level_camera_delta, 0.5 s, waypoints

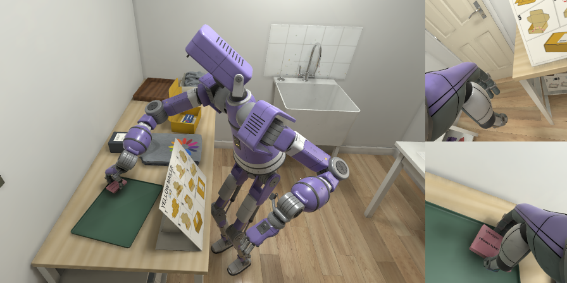R -453 945 892, -1 100 0, -87 0 49, 50, tips 16 15 124, 21 80 125, 4 80 125, -13 80 122. L 166 872 527, -8 100 -4, 89 9 44, 41, tips 15 -19 124, 21 -75 125, 4 -75 125, -12 -75 122. Base. Camera 1796, 2 60 80, 100 -3 0

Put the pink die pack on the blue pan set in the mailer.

R534449533500476500485t499522496i500487498m500494499r500497499 L500500500500500500500t500500500i500500500m500501500r500499500 B500500500
